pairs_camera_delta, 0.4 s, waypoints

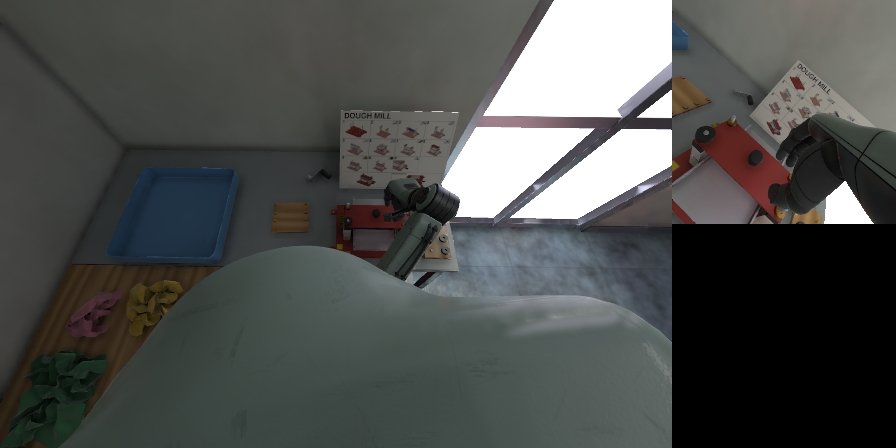R 182 -46 817, -1 45 89, -13 -88 45, 37, tips 19 28 149, 31 84 150, 8 85 149, -13 49 80. Base. Camera 1699, 0 -45 -89

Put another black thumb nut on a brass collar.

position x=+128 y=+8 z=+47 rotation rx=+0.0 ry=-10.3 rz=-21.3 grip=+1 thumb thumb_x=-1 thumb_y=-1 thumb_z=+0 index index_x=-1 index_y=+0 index_z=-1 middle middle_x=+0 middle_y=+0 middle_z=+0 ring ring_x=+0 ring_y=+0 ring_z=+0 | base forward=+0 left=+0 turn_left=+0.0
